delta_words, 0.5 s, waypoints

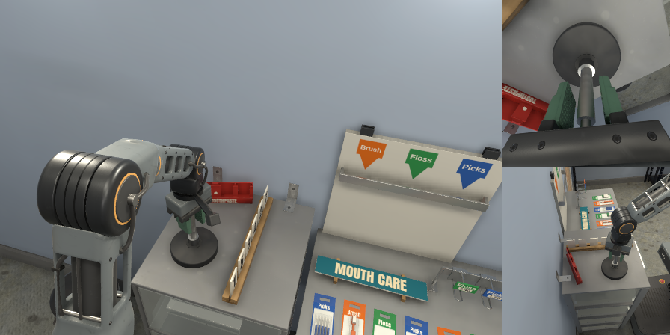R -123 698 621, 1 100 0, -65 1 -76, 34. Camera 805, 2 64 77, 100 -3 0

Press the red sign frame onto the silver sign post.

R up 28 tipaway 0 open 10
